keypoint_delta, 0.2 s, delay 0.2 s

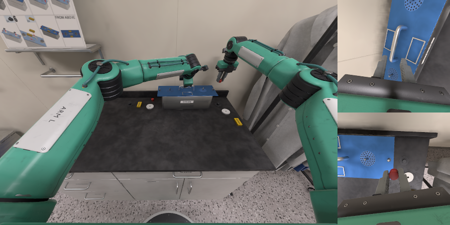R 335 327 691, -4 98 18, 97 0 23, 21. L 105 341 670, 1 77 63, 6 63 -77, 31. Base. Head 0 41. Camera 536, 0 66 75, 100 0 0

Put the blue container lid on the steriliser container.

R489516505509501506499500498 L438489494524502490508508492 B500500500
